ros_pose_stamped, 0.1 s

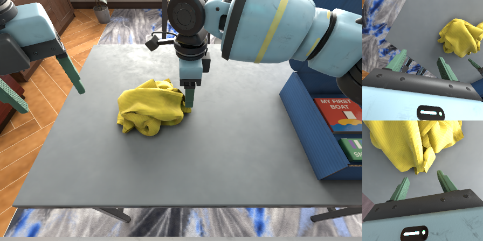R 563 -21 67, 0 -1 -100, 100 0 0, 72. L 425 217 199, 0 1 -100, 49 -87 -1, 79. Base. Head 0 54. Camera 218 0 413, 58 0 -81, 0 -100 0
right_pose: {position: {x: 0.5629, y: -0.0212, z: 0.0671}, orientation: {x: 0.706, y: 0.708, z: -0.002, w: 0.003}}
right_gripper: {position: 0.0721}
left_pose: {position: {x: 0.4253, y: 0.2174, z: 0.1993}, orientation: {x: -0.967, y: -0.254, z: 0.000, w: 0.003}}
left_gripper: {position: 0.0792}
base: {forward: 0.0000, left: 0.0000, turn_left: 0.000}
head: {pan: -0.001, tilt: 0.949}

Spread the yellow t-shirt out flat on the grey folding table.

right_pose: {position: {x: 0.5622, y: -0.0198, z: 0.0433}, orientation: {x: 0.705, y: 0.709, z: -0.001, w: 0.003}}
left_pose: {position: {x: 0.4254, y: 0.2173, z: 0.1993}, orientation: {x: -0.967, y: -0.254, z: 0.000, w: 0.004}}
